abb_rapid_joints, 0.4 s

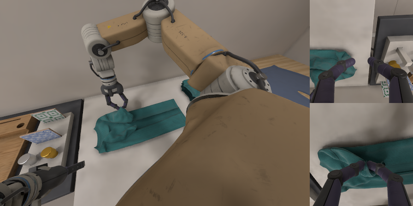R joints 112 27 -114 92 -71 25 -69, 411 -220 79, -11 11 -99, -73 -69 0, 1, tips 0 -1 144, 0 17 145. L joints 114 7 -103 130 -68 -14 88, 333 49 95, 34 -23 -91, 56 83 0, 24, tips 0 21 146, 0 -20 146. Torso joints 432. Base. Head -54 49. Camera 73 -64 497, 38 -53 -76, -81 -58 0
T_ROB_R: MoveAbsJ [111.6,27.4,-114.0,91.7,-71.2,24.8,-69.3], vmax, fine, tool0;
T_ROB_R: g_MoveTo 0.7;
T_ROB_R: Set_thumb [0.0,-0.5,144.4];
T_ROB_R: Set_index [0.0,16.8,145.2];
T_ROB_L: MoveAbsJ [113.9,7.0,-102.7,129.9,-68.2,-14.2,88.0], vmax, fine, tool0;
T_ROB_L: g_MoveTo 24.4;
T_ROB_L: Set_thumb [0.0,21.0,146.2];
T_ROB_L: Set_index [0.0,-20.1,146.2];
Set_torso [432.1];
Set_base [0.0,0.0,0.0];
Set_head [-54.4,49.4];

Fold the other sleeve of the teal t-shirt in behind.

T_ROB_R: MoveAbsJ [115.6,24.6,-113.4,99.5,-70.3,22.3,-54.2], vmax, fine, tool0;
T_ROB_R: g_MoveTo 0.0;
T_ROB_R: Set_thumb [0.0,8.0,140.0];
T_ROB_R: Set_index [0.0,1.8,139.8];
T_ROB_L: g_MoveTo 24.6;
T_ROB_L: Set_thumb [0.0,21.3,146.4];
T_ROB_L: Set_index [0.0,-20.2,146.1];
Set_base [0.1,0.1,0.0];
